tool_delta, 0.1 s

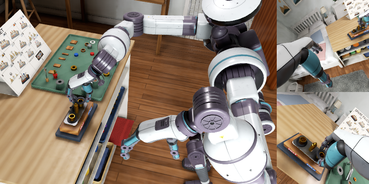R -216 984 979, 0 100 0, -100 0 4, 37, tips 21 29 153, 33 86 154, 10 85 154. L 83 698 488, -1 100 0, 100 1 -6, 119, tips 21 14 152, 30 -130 154, 6 -130 154. Camera 1927, 4 68 73, 100 -6 0

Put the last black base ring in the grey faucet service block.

R500500502500500500485t501511498i500495499m500494498 L500500500500500500500
